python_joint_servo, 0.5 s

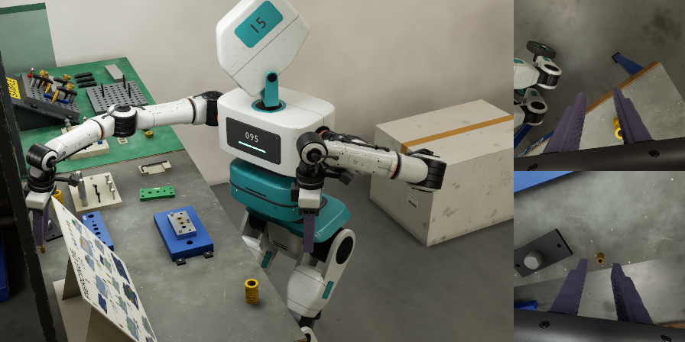R joints 99 22 -99 33 -91 89 -118, 670 -339 907, 12 -15 -98, 78 63 -1, 36. L joints 139 72 -111 114 114 -108 -14, 350 350 1018, 1 0 -100, 84 55 1, 39. Torso joints 272. Base. Camera 1433 1108 1994, -66 -56 -51, -64 77 -2
right.servo_j([1.723, 0.380, -1.730, 0.580, -1.582, 1.549, -2.056])
right.gripper.move(0.036)
left.servo_j([2.423, 1.257, -1.931, 1.994, 1.989, -1.878, -0.237])
left.gripper.move(0.039)
torso.move(0.272)
base.move(0.000, 0.000, 0.000)

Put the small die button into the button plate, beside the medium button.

right.servo_j([1.711, 0.386, -1.734, 0.602, -1.590, 1.527, -2.045])
left.servo_j([2.423, 1.256, -1.931, 1.993, 1.989, -1.878, -0.237])
